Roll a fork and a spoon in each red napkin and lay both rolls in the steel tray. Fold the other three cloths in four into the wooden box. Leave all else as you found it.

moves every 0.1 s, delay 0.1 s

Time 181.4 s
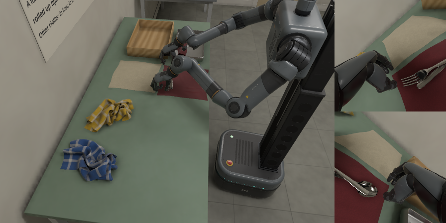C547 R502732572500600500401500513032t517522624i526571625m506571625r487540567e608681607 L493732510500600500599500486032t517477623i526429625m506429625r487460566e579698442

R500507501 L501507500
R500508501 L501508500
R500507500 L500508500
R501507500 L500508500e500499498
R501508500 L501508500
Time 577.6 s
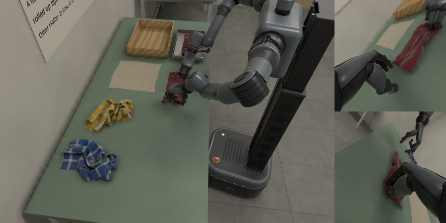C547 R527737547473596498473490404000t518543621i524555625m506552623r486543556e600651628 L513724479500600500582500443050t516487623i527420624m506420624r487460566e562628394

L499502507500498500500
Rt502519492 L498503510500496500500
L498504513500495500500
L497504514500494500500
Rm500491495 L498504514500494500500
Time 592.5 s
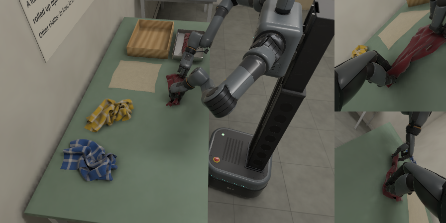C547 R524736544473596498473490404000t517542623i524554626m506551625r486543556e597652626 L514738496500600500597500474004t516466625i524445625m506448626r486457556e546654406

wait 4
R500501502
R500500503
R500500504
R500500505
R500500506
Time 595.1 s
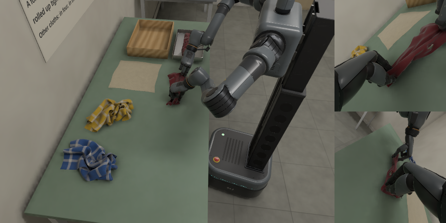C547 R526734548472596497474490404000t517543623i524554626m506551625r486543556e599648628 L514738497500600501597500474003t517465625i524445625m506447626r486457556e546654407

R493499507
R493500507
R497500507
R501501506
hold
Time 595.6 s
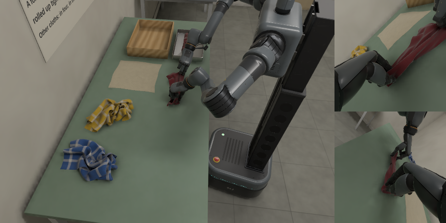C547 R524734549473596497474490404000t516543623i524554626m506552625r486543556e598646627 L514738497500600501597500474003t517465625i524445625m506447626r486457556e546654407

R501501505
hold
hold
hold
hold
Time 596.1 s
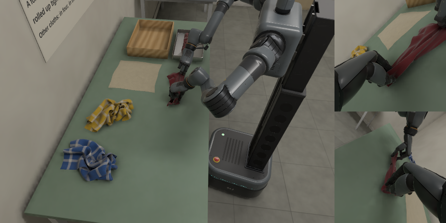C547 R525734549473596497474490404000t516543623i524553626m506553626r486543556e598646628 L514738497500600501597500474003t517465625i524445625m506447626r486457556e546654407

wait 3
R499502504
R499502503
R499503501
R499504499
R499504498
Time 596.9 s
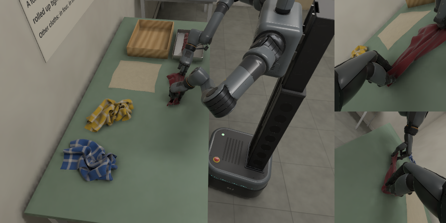C547 R524735549473596498474490404000t516543623i524553626m506552626r486543556e598647627 L514738497500600501597500474003t517465625i524445625m506447626r486457556e546654407

R499504498
R499503498
R499502499
R499501500
hold
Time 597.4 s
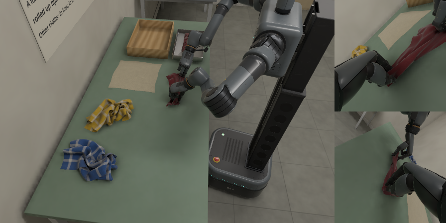C547 R524736547473596498473491404000t516543623i524553626m506552626r486543556e597649627 L514738497500600500597500474003t517465625i524445625m506447626r486457556e546654406

R500501500
hold
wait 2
Rt505527486i499483492m500485491r500500501
R500500501t502508495i500501499m500499496r500499505
Rt501487500i501512499m500513499
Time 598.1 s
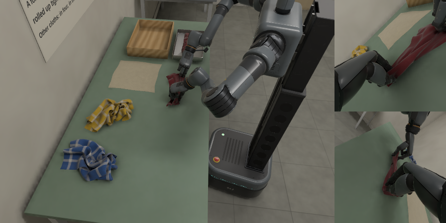C547 R524736547473596498473491404000t516543623i524554626m506554625r487542558e597650627 L514738497500600500597500474003t517465625i524445625m506447626r486457556e546654406

Rt501480501i502516499m500516499r500498507
Rt501478502i501515499m500516500r500498506
Rt500489501i501508500m500507501
Rt500497500i500502500r500500502
Rm500499500
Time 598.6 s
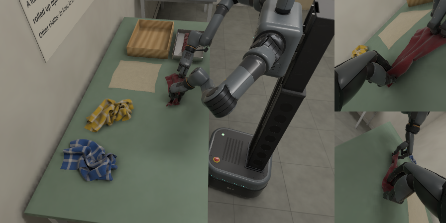C547 R524736547473596498473491404031t517523624i526571624m506570625r487540567e598649627 L514738496500600500597500474003t517466625i524445625m506447626r486457556e546654406

Ri500499500
R499499499
hold
R500499500
R500499500
R500499500
R500499500
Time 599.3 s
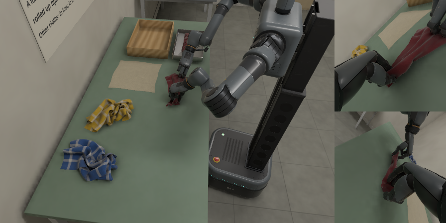C547 R524735547473596498473491404030t517523623i526570624m506570624r487540567e598649627 L514738496500600500597500474003t517466625i524445625m506447626r486457556e546654406

R500499500
R500499500
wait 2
Rt500499500i500501500m500501500
R499497501500501498500t500494500i501507500m500507500
R498493502501501495500t500488500i501512500m500512500
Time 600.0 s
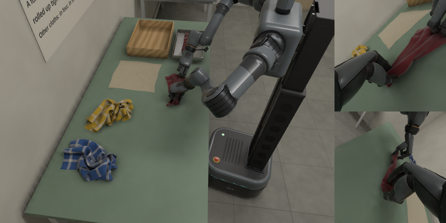C547 R524735547473596498473491404031t517523623i526570624m506570624r487540567e598649627 L514738496500600500597500474003t517466625i524445625m506447626r486457556e546654406

R498490504502502493500
R497488505502503491500e488477496
R497486505501503490500e486476494
R497487506501503490500
R497490509500507492500 L500501499
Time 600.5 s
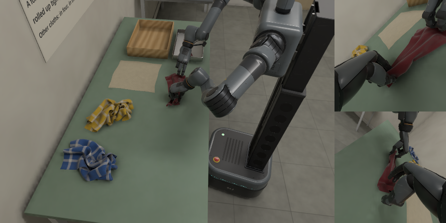C547 R523729550488599502467497406054t517511623i527582624m506582625r487540567e592637625 L514738496500600500597500474003t517466625i524446625m506447626r486457556e546654406

R495492511499511495500
R495495513499513496500
R496496514499513497500
R496496514498513497500
R495496514498513498500
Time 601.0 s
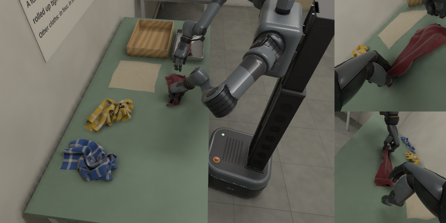C547 R521725556497600501448500414054t517511623i527582624m506582625r487540567e595636627 L514738496500600500597500474003t517466625i524446625m506447626r486457556e546654406

R496497511499511498500
R498498508499508498500
R498499504
R499500501500501500500
hold
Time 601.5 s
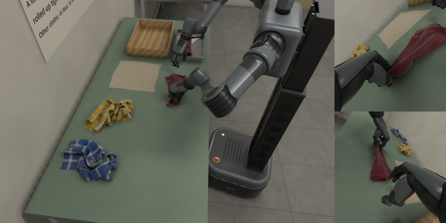C547 R520724561500600499436500423054t517511623i527582624m506582625r487540567e598636628 L514738496500600500597500474003t517466625i524446625m506447626r486457556e546654406

hold
R497500498500499500500t500505500i500497500m500497500
R494501496500498500500t500507500i499492500m500492500
R490501493500497500500i499490500m500489500
R487501492500496500500t500504500i500495500m500495500
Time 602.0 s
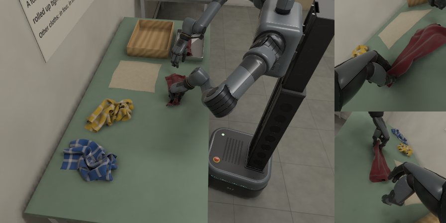C547 R518725560500600499438500422044t517516624i526577625m506577625r487540567e595636627 L514738496500600500597500474003t517466625i524446625m506447626r486457556e546654406

R486501491500496500500t500503500i500496500m500496500
R486501491500496500500t500503500e485500491
R486501491500496500500t500504500
R486501491500496500500t500504500i500498500m500498500
R488503490500496500500t500501500i500500501m500500501
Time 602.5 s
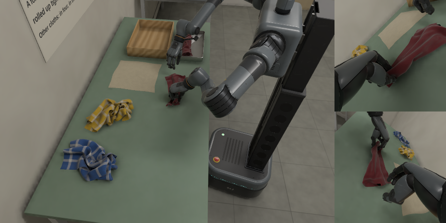C547 R511725555500600499444500417033t517521624i526571625m506571625r487540567e587638621 L514738496500600500597500474003t517465625i524446625m506447626r486457556e546654406

R489503489500495500500t500501500i500501500m500501500
R489503488500494500500i500501500m500501500
R490504488500494501500
R490504488500494501500
R491504488500495500500
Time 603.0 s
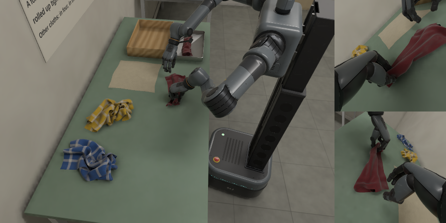C547 R505727549500600499453499412032t517523624i526571625m506571625r487540567e580643616 L514738496500600500597500474003t517465625i524446625m506447626r486457556e546654406

R493504490500496500500
R495503493500496500500
R497501496
R499500499
hold
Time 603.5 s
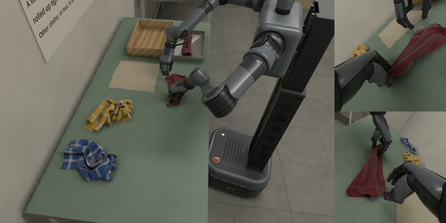C547 R502729545500600499458499409032t517523624i526571625m506571625r487540567e577645613 L514738496500600500597500474003t517465625i524445625m506447626r486457556e546654406

hold
R500502499500497500500
R500503497501493500500
R500505494500489500500
R499507493500487500500e491509488
R500508493500486500500
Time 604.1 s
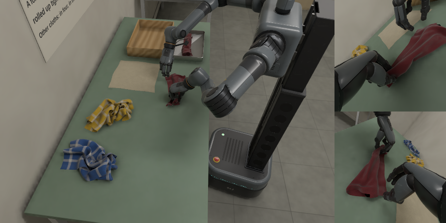C547 R502730544500600500467500405032t517523624i526571625m506571625r487540567e576648611 L514738496500600500597500474003t517465625i524445625m506447626r486457556e546654406

R500507494500486500500
R501509495500489500500
R500509496500494500500
R500508497
R499506499
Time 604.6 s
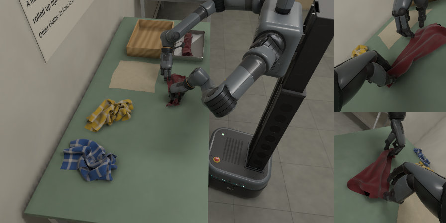C547 R502735540500600500488500401032t517523624i526571625m506571625r487540567e573653605 L514738496500600500597500474003t517465625i524446625m506447626r486457556e546653406

R500503499
hold
R500500500
hold
hold
R500503500
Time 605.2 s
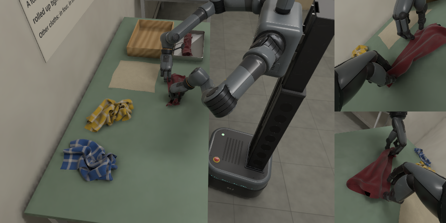C547 R502736540500600500488500401032t517523624i526571625m506571625r487540567e573654604 L514738496500600500597500474003t517465625i524445625m506447626r486457556e546653406

R500505500
hold
hold
hold
R500502500
R500503500
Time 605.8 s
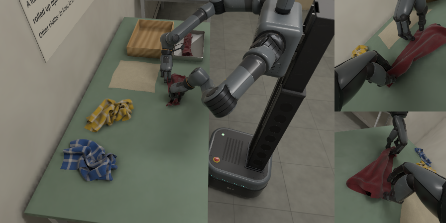C547 R502737540500600500488500401032t517523624i526571625m506571625r487540567e573655604 L514738496500600500597500474003t517465625i524445625m506447626r486457556e546653406

R500503500
Rt499500500
hold
hold
Rt500505500i499494500m500494500
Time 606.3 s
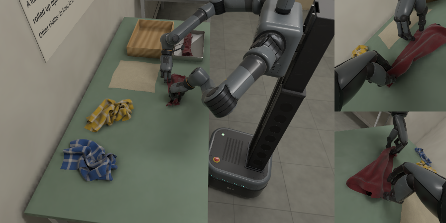C547 R502738540500600500488500401032t517523624i526571625m506571625r487540567e573655604 L514738496500600500597500474003t517465625i524445625m506447626r486457556e546653406

hold
Rt500505500i499494500m500494500
Rt500504500i499494500m500494500
Rt500504500i499494500m500494500
Rt500504500i499494500m500494500
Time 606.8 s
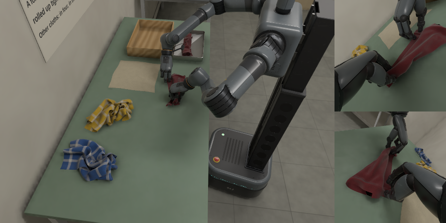C547 R502738540500600500488500401016t517529624i525562625m506562625r487540567e573655604 L514738496500600500597500474003t517465625i524445625m506447626r486457556e546653406

Rt500505500i499493500m500494500
Rt500505500i499493500m500494500
Rt500505500i499492499m500494499
Rt500505500i499491499m500494500
Rt500505500i499492498m500494500
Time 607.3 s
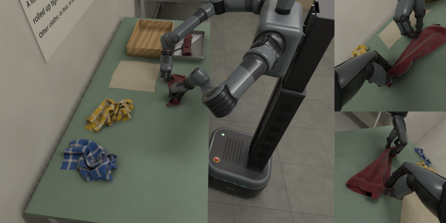C547 R502738540500600499488499401002t517535624i524555626m506553625r487540567e573655604 L514738496500600500597500474003t517465625i524445625m506447626r486457556e546653406

Rt500505500i499493498m500495500
Rt500506500
Rt500506499
Rt500508499
Rt500507498m500495498
Rt501514495i499493498m500492496r500500497
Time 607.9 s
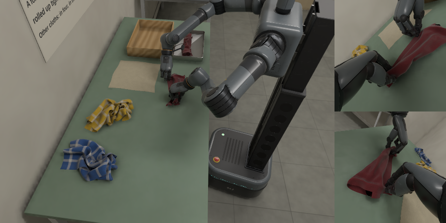C547 R502738540500600500488500401000t517539625i524551625m506550626r487540567e573655604 L514738496500600500597500474003t517465625i524445625m506447626r486457556e546653406

Rt502521492i499489496m500490494
Rt503520492m500492495r500500497
Ri499488495r500500497
Rr500500497
Rr500500497
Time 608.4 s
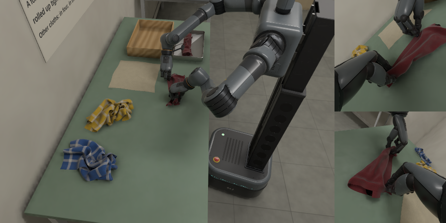C547 R502738540500600500488500401000t517543624i524551625m506545624r487540562e573655604 L514738496500600500597500474003t517465625i524445625m506447626r486457556e546653406

Rr500500497
hold
Rr500501498
Rr500501498
hold
Rr500501499
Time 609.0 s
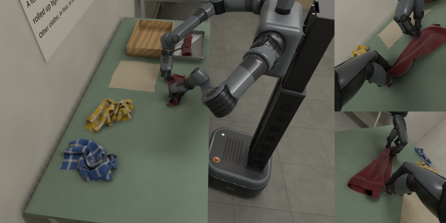C547 R502738540500600500488500401000t517543624i524551625m506545624r487541557e573655604 L514738496500600500597500474003t517465625i524445625m506447626r486457556e546653406

hold
Rr500501499
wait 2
R499501501
R498499502
R497497503
R497495504
R496494504
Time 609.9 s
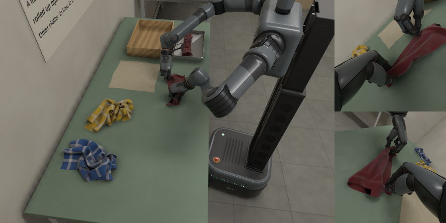C547 R501737541500600500488500401000t517543624i524552625m506545623r486542556e573655604 L514738496500600500597500474003t517465625i524446625m506447626r486457556e546653406

R495495504
R495496504
R494496504
R494496504
R494497504t500499500i500499499m500506501r500500501
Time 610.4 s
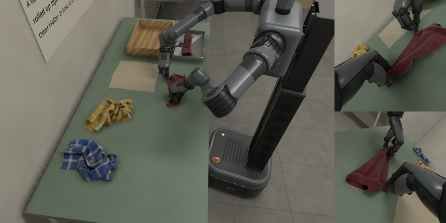C547 R498734543500600500488500401000t517543624i524552625m506545623r486542556e572654603 L514738496500600500597500474003t517465625i524446625m506447626r486457556e546653406

R493498504i500500499r500499505
R493498504r500498507
R495498503t500502499i500497499m500502500r500499506
R496498503t500504499i500496499
Rm500499500
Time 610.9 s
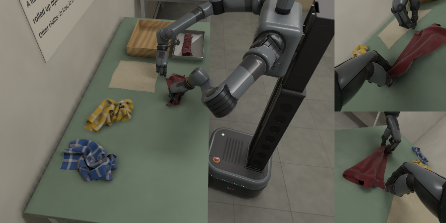C547 R495733545500600500488500401000t517542623i524553625m506550624r487541563e571654601 L514738496500600500597500474003t517465625i524446625m506447626r486457556e546653406

Rm500499500r500500499
Rt500502499i500497499m500500501r500500499
R500500500t500501499i500498499m500501500r500499500
Rr500500501
Rt500503499i500497499r500500501
Rt500504499m500499500r500500499
hold
Rr500500498
R501500499t500503499
R503501498502500500500m500501500e499495501
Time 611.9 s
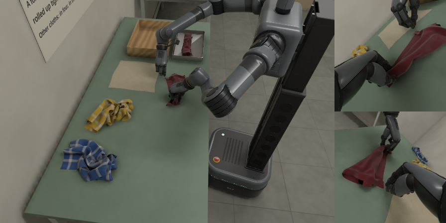C547 R495733546500600500488500401000t517542623i524553625m506549624r487541562e571654602 L514738496500600500597500474003t517465625i524446625m506447626r486457556e546653406

R506501497503499500500m500501500e499492502
R508500496504500499500m500500499r500500501
R510501495505500499500m500499500
R510503495505500499500r500501500
R509504496504500500500
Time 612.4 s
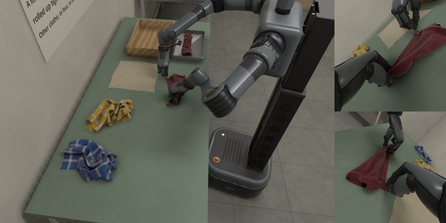C547 R499733544501600507488507401000t517542623i524553625m506550624r487541563e571650603 L514738496500600500597500474003t517465625i524446625m506447626r486457556e546653406

R507506498503500500500t500502499i500498499r500500499
R505507499
R503506499t500503499
R502504499t500507498i499494499m500495499
Rt501513495i499490497m500491497
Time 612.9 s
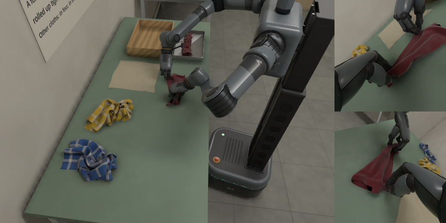C547 R502736543501599510488510401000t517542623i524553625m506549624r487541561e571651603 L514738496500600500597500474003t517465625i524446625m506447626r486457556e546653406

Rt502518492i499487495m500490495r500501498
Rr500500497
Rt502518493r500501497
Rt502519493i499488496m500492496r500501498
R500502500r500501498
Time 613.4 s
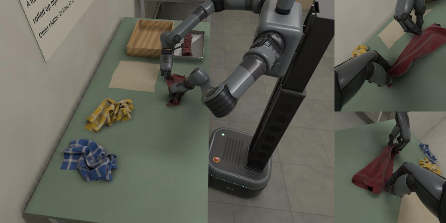C547 R502736543501599510488510401000t517543623i524551625m506546624r487542558e571651603 L514738496500600500597500474003t517465625i524446625m506447626r486457556e546653406

R500503500
R500503500
hold
hold
hold
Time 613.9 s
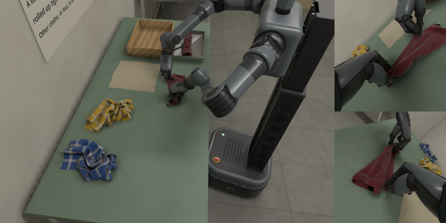C547 R502738543501599510488510401000t517543623i524551625m506546624r486542557e571651603 L514738496500600500597500474003t517465625i524445625m506447626r486457556e546653406

R500501500
R500502500
R500502500
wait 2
R498502501
R496502502
R495502504
R493502505
R493502505
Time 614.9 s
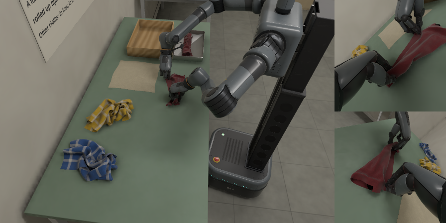C547 R501738544501600510488510401000t517543623i524551625m506546624r486542557e571652602 L514738496500600500597500474003t517465625i524445625m506447626r486457556e546653406

R492502506
R492502506
R493502505
R493502505
R493502505
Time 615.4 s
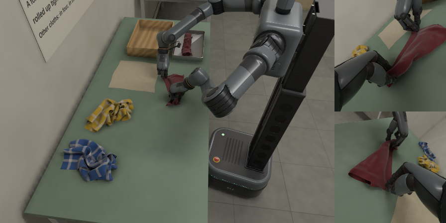C547 R496738546501600510488510401000t517543623i524551625m506546624r486542557e569654599 L514738496500600500597500474003t517465625i524445625m506447626r486457556e546653406

R494502505
R495502504
hold
hold
hold
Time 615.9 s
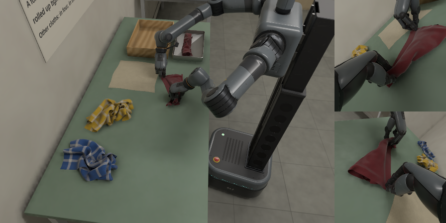C547 R494738548501600510488510401000t517543623i524552625m506546624r486542557e569654598 L514738496500600500597500474003t517465625i524445625m506447626r486457556e546654406

R499500502t502518493m500493496 Lt505460481m500519488
R499498502t501507496i500497498m500502498r500499502 Lt503473489i499508496m500509493r500501503
R499497502t500489500i501511501m500516502r500499505 L500500500t501497497i501493499m500491498r500503506
R499496502t500479501i502519500m500523501r500499505 Lt500514499i501487500m500484499r500501507
R500495500t500478501i502517500m500518501r500499506e499494501 L500499500t499517499i502484499m500482499r500501506
R501495500i501512499m500512499r500499505 L500498500t499516500r500501505
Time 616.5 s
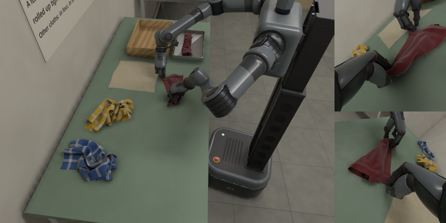C547 R494736548501599510488510401019t517530624i525565626m506565625r487541562e569653599 L514738496500600500597500474019t517470624i525435625m506435624r487459563e546653406

R500495500r500499504 Lt500506500i501494500m500495500r500501503
R500495500 Lt500501500i500499500
R500495500r500500501 L500499500
R501496500
L500499500
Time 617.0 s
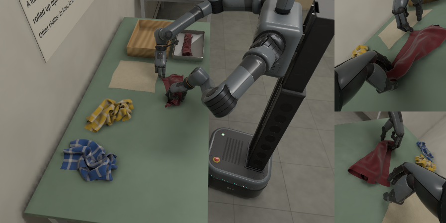C547 R494734548501599510488510401036t517521623i526573625m506573624r487540567e569651599 L514737496500600500597500474037t517480623i526427624m506426624r487460567e546653406

R500499500
hold
hold
R500498500499503500500 L500496500500501500500
R501496500498507500500 L500492499500502500500
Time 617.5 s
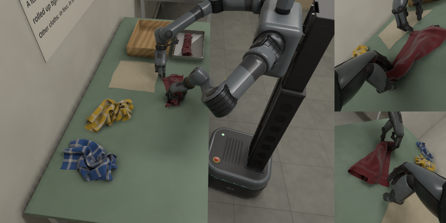C547 R494733548501600510487510401036t517520623i526573625m506573624r487540567e569651600 L514736496500600500597500474037t517480623i526427624m506426624r487460567e546653406

R502494500496511501500 L500488499500503500500
R503492501495513502500 L500485499500504500500
R502492501495514502500 L499483498500504500500
R502492500496515501500e510489515 L498484498500504500500
R502494500497515501500e507487512 L495488496500505500500
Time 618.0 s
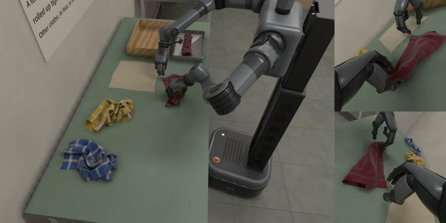C547 R495729548500600502463502407036t517520623i526573625m506573624r487540567e574647608 L513729495500600500595500467037t517480623i526427624m506427624r487460567e548646403

R501495500498514501500e505487509 L491491495500507500500
R501496500499514500500 L488494493500507500500
R501497500500514500500 L486496492500508500500
R501497500500513500500 L486497492500508500500
R502497500500513500500 L486497492500508500500
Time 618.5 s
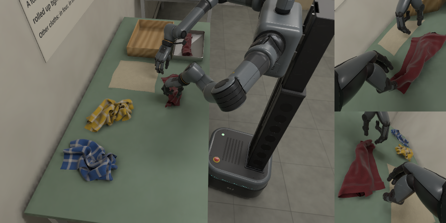C547 R495727548500600500442500419036t517520623i526573625m506573624r487540567e576642611 L507726492500600500590500456037t517480623i526427624m506427624r487460567e550640401

R502497500500514500500 L485497491500508500500
R501497500500513500500 L486497492500508500500
R501498499499511500500 L488497494500506500500
R501499500499508500500e503501503 L492498495500504500500
R501499500500504501500 L496499497
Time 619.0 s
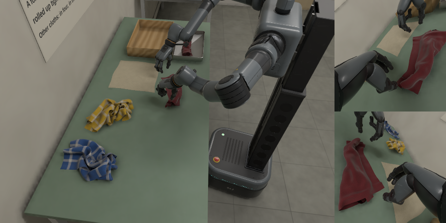C547 R496726548500600499425500434036t517520623i526573625m506573624r487540567e577638613 L500724488500600500583500444037t517480623i526427624m506427624r487460567e552635399

L499500499500501500500
hold
hold
R500501500500502499500t500503500i500496500m500498500 L500500502500499499500t500497500i500502500m500502500
R500501499501504498500t500505500i499494500m500495500 L501501503499498498500t500495500i500504500m500504500
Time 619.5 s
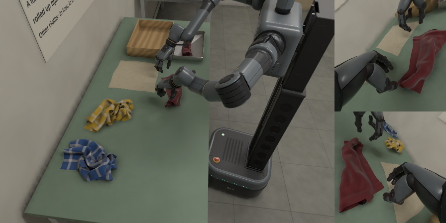C547 R496726548500600500423500436035t517521623i526572625m506572624r487540567e578638614 L500724488501600500582499443035t517479623i526427624m506427624r487460567e552634400

R501501497502505497500t500505500 L501502504498497497500m500504500
R501501496502507496500t500504500i499494500m500495500 L501503504498496497500t500496500i500504500m500504500
R501501496502508496500t500504500i499494500m500495500 L501503504498495496500t500497500i500504500m500504500
R501501496502508496500t500504500i499494500m500495500 L501502505498495496500t500497500i500504500m500504500
R501501497502507496500t500504500i499494500m500495500 L501502505498495496500t500497500i500504500m500504500
